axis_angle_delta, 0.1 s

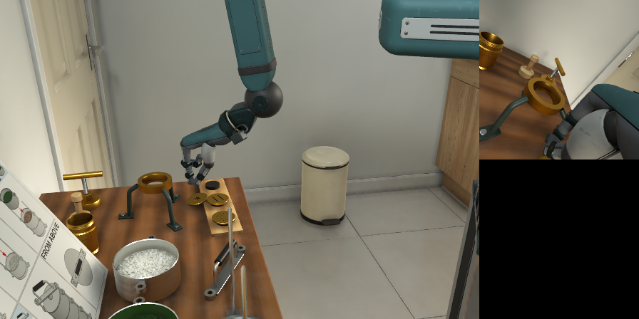R 512 96 925, 17 13 -98, 98 2 17, 0, tips 15 39 124, 17 51 125, 6 44 68. Base. Camera 61 868 1371, 37 -83 -41, -92 -39 -3

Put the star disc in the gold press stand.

position: -0.1 0.1 -2.3; rotation: -0.70 0.00 0.72 10.8; gripper: 0.0; thumb: 0.0 0.2 -0.1; index: 0.1 -0.3 -0.1; middle: 0.0 0.0 0.0
base: 0.0 0.0 0.0
